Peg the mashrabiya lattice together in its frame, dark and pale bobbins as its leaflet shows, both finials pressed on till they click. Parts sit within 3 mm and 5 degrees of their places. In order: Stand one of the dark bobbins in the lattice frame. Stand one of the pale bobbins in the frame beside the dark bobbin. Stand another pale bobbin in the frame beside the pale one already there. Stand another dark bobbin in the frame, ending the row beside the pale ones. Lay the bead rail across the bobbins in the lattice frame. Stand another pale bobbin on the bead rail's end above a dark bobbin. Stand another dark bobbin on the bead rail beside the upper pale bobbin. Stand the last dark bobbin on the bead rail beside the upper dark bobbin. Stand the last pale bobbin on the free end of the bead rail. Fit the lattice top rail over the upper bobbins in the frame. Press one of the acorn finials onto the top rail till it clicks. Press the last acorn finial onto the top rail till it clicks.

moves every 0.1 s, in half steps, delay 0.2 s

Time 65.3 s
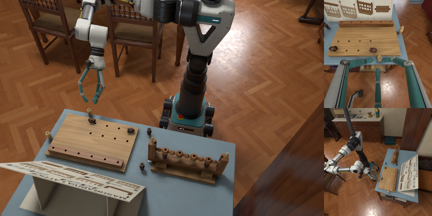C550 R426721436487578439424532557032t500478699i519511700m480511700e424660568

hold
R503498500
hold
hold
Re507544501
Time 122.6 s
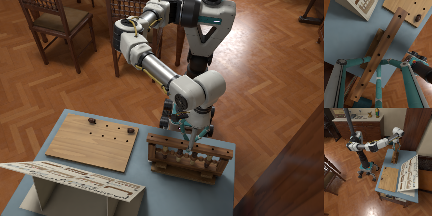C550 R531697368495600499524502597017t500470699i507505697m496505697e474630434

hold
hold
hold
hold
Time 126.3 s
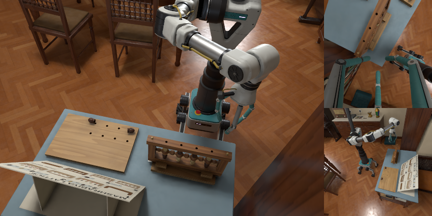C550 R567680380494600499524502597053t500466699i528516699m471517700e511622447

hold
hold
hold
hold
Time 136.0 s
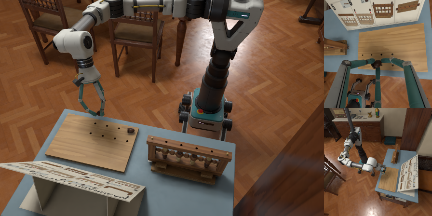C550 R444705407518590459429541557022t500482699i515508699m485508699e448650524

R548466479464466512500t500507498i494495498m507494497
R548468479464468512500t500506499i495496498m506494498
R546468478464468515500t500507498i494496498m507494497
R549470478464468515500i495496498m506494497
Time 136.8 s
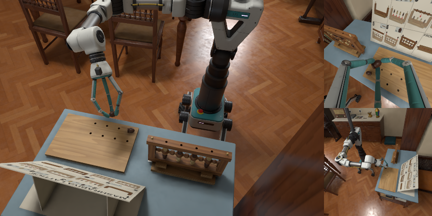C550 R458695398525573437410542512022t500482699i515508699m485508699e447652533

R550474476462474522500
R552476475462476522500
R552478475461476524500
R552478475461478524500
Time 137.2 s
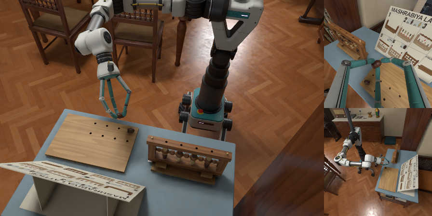C550 R467689392528560426405529488022t500482699i516508699m485508699e447653536

R552478475461480524500
R555480475461482526500
R555482475461482526500
R556482473461484526500
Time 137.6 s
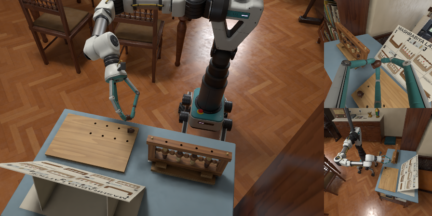C550 R474686388531549418405514473022t500482699i516508699m485508699e447654536

R553484473461486526500
R546488478468490522500
R536492482475494518500
R529492487481496515500
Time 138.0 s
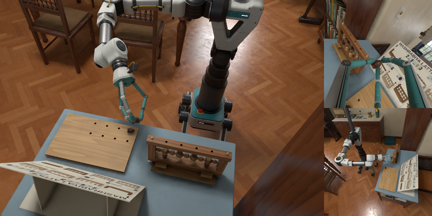C550 R483683383533535412408493463022t500482699i515508699m485508699e448655535

R528494488483496512500
R525494488485496510500
R527496487483496512500
R528498488482496513500
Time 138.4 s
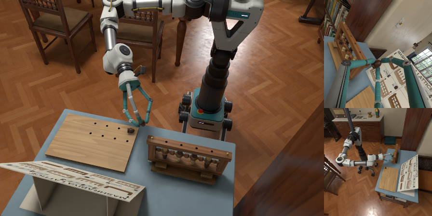C550 R488682380533526409410479461022t500482699i515508699m485508699e448659534

R527500487481498515500
R524502487481498515500
R527506487479498516500
R532516484474496519500
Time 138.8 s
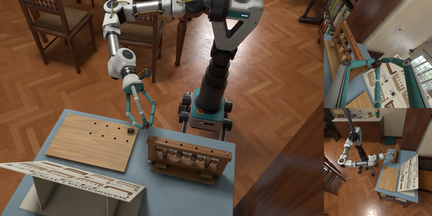C550 R492682378534520408413470461022t500482699i515508699m485508699e449666532

R529522487474496519500
R518528490479498516500
R506524494486500512500e558626491
R501516499e544586495
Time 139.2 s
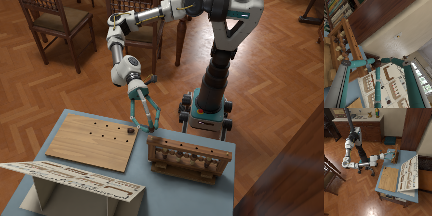C550 R497683375535511407418456464022t500482699i515508699m485508699e453684529

R503508500e528552496
hold
hold
hold
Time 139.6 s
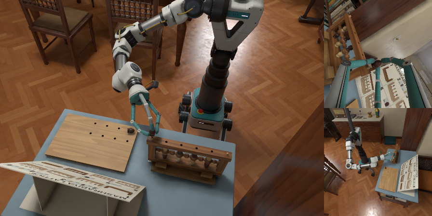C550 R497687374534507406420450467022t500482699i515508699m485508699e460700529

hold
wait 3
R503500500
R504502498500500497500
R504508496498500496500e524538492
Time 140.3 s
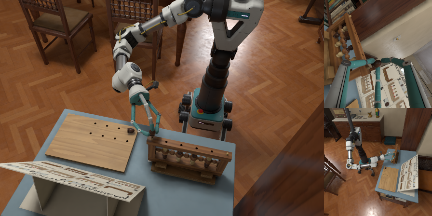C550 R497687374534507406420450467022t500482699i515508699m485508699e461700529

R504512496498500496500e531548491
R504514496498500496500e537554491
R503514497e534548493
R503514500e530540495
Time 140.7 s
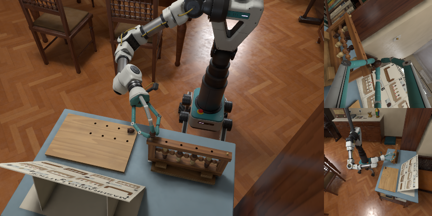C550 R497689373535506406419452467022t500482699i515508699m485508699e463704528

R501510501500502500500e525532497
R501504501
hold
R504498501
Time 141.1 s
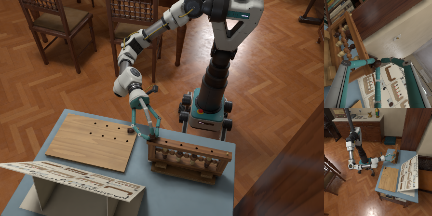C550 R497691373534505406418452468022t500482699i515508699m485508699e468711527

hold
hold
R504500501t500508498i494494498m507493497e513516495
R503506503t500514496i486489494m515487493e522528494
R504514501t500521493i477484490m524482489e541548489
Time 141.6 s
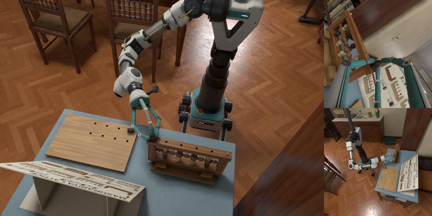C550 R497692373534506406418452468022t500482699i515508699m485508699e468711527

R503518503e553558487
R501520501t500522492i475484489m525482488e553554487
R501520501t500525490i471482486m527479485e541540489
R501510501t500527489i466480483m530476483e520520494
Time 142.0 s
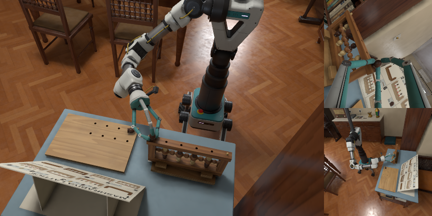C550 R497693373534505406418452468020t500483698i516507699m487508699e473717526

R501498501t500528489i464479481m531474482e504502496
R501490501t500527489
R501486501
R501486501
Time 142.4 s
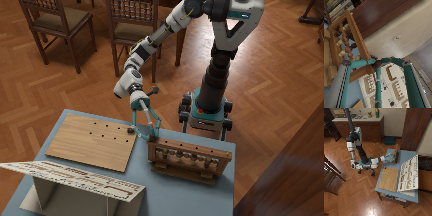C550 R497693373534505406418452468019t500484698i515507699m487508699e477721524

Rt500525491i471482486m529478485
Rt500521493i477486490m524481488
Rt500525491i474484488m528480486
Rt500529489i470483486m532478483
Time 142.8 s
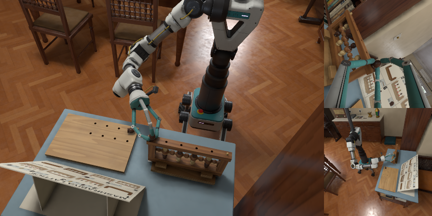C550 R497692373534506406418453468019t500482698i514506698m486506699e476719524

Rt500530488i469482485m534478482
Rm535478481
Rt500530488i472483485
hold
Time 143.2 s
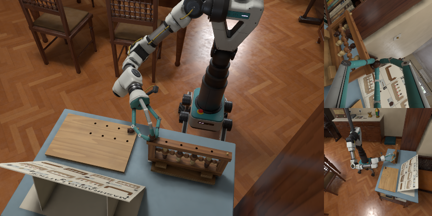C550 R497692373534506406418452468019t500482698i512505698m484505699e476719524

hold
R504494504t500515495i485491494m519489492
R503494506t500499500i500500501m500500501
Ri501500500m499500500
Rt500499500i502501500m500501500
R503496503t500499500i502501500m500501499
R502496504t500498500i503502500m500501499
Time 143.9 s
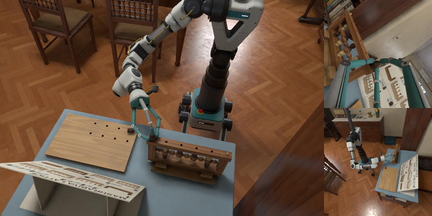C550 R497691373534505406418452468023t500480699i512505698m481506700e476719525

R500496508t500497500m499501499
R498494517i502501500
R494492527506500500500t500500499i502502500m499501500
R491488536510500498500t500500501i504503500m499503500
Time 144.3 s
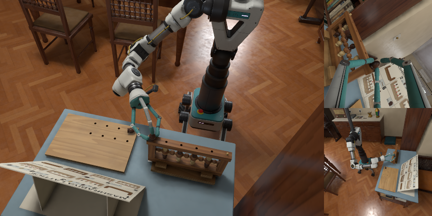C550 R497691373534505406418452468027t500478699i515507698m480508699e475719525

R487486543518502498500t500499501i504504501
R486488547527502498500i504503501m499503500
R483488547537504496500
R483492544542504496500
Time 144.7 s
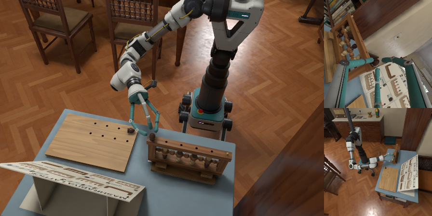C550 R495690378534510406418455466032t500477699i519510698m479510699e471715530

R483494541547506495500
R481498540548506496500
R481500537549508497500
R480502536549510497500
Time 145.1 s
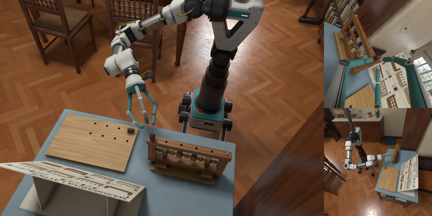C550 R492691386532529410416465459035t500476699i521512699m478512699e459697535

R478508534549512497500t500499500
R475510532549514497500
R475512529548516499500
R477514527547516500500
